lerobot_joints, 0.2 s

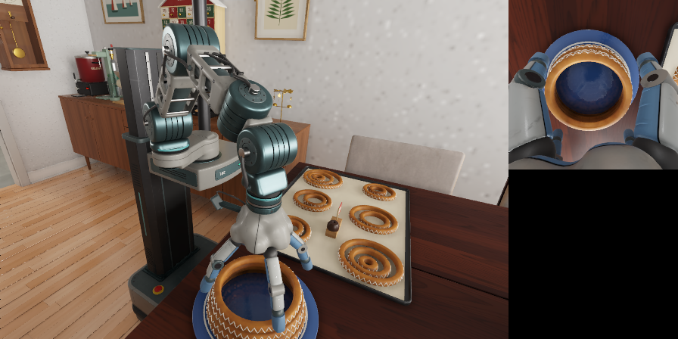R joints 78 -55 38 85 0 57 -70, 512 -332 86, 0 0 -100, 67 74 0, 160, tips 0 -102 153, 102 0 153, 0 102 153, -102 0 153. Torso joints 529. Base. Camera 684 -660 478, -46 78 -41, 85 52 4
{"j1.pos": 77.6, "j2.pos": -55.2, "j3.pos": 38.1, "j4.pos": 85.2, "j5.pos": -0.4, "j6.pos": 56.7, "j7.pos": -70.3, "grip.pos": 100, "thumb_x.pos": 0.0, "thumb_y.pos": -102.1, "thumb_z.pos": 152.6, "index_x.pos": 101.8, "index_y.pos": 0.0, "index_z.pos": 152.8, "middle_x.pos": 0.0, "middle_y.pos": 101.9, "middle_z.pos": 152.5, "ring_x.pos": -102.0, "ring_y.pos": 0.0, "ring_z.pos": 152.7, "t1.pos": 529.0, "forward.pos": 0.0, "left.pos": 0.0, "turn_left.pos": 0.0}

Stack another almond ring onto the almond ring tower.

{"j1.pos": 77.3, "j2.pos": -59.1, "j3.pos": 34.1, "j4.pos": 90.6, "j5.pos": -0.3, "j6.pos": 55.3, "j7.pos": -66.0, "grip.pos": 100, "thumb_x.pos": 0.0, "thumb_y.pos": -108.3, "thumb_z.pos": 148.5, "index_x.pos": 108.6, "index_y.pos": 0.0, "index_z.pos": 148.0, "middle_x.pos": 0.0, "middle_y.pos": 108.4, "middle_z.pos": 148.0, "ring_x.pos": -108.8, "ring_y.pos": 0.0, "ring_z.pos": 148.0, "t1.pos": 529.0, "forward.pos": 0.1, "left.pos": 0.0, "turn_left.pos": 0.0}
